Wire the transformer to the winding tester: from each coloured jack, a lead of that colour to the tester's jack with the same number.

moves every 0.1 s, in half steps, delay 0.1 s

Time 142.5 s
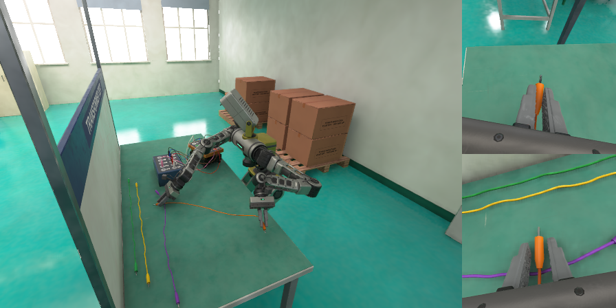C527 R401712507431567471462500592021e461661590 L540688441506564423400500493010e606672494

hold
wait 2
R504474499500500498500 L492474502503500505500
R510446498495502495500 L487448505507500511500
R512426497488504493500 L489432507512502522500e484508487
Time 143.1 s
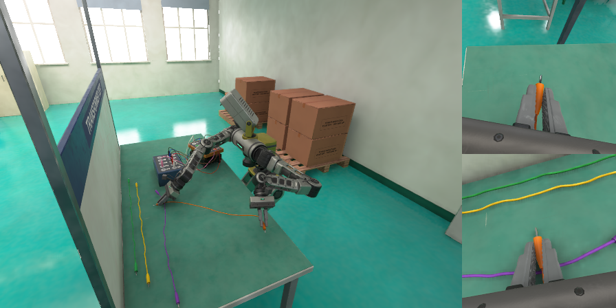C527 R401712507431567472462500592011e460660590 L540688441506564423400500493011e605671494

R512428497483504490500 L493432506518504531500e483516490
R508430498481506488500 L497438505521504536500e490512494
R506434499478508487500 L497446505521504536500e500502498
R506432499474508486500 L499450502521504536500e502494500
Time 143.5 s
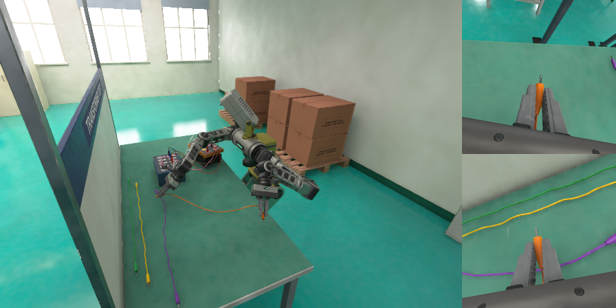C527 R403695506435568466465513593011e456650594 L538673442489573432402480494011e602673491

R504426501471508484500 L500452502523502535500e502492500
R504424501473508482500 L501452504523502535500e497494497
R504424501473508482500 L501452504523502535500e494498493
R504426501473508482500 L500454502523504535500e497494495
